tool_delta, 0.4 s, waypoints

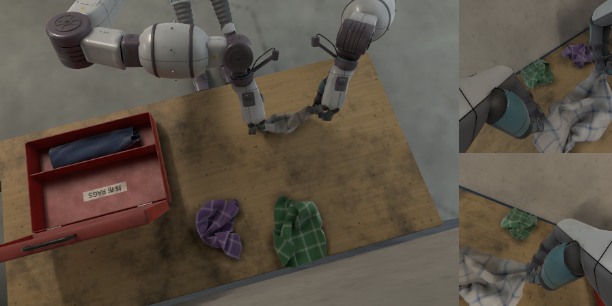R 53 1013 415, 14 99 2, 8 1 -100, 0, tips 21 50 154, 28 68 155, 5 63 155. L 243 1016 457, -21 98 0, 1 0 100, 0, tips 22 -47 154, 31 -63 155, 6 -63 154. Base. Camera 2020, -3 96 29, 100 4 0

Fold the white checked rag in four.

R491533436501504488501t505533485i500479490m502489494 L522478441503499485500t503464484i497522490m500509495 B500500500
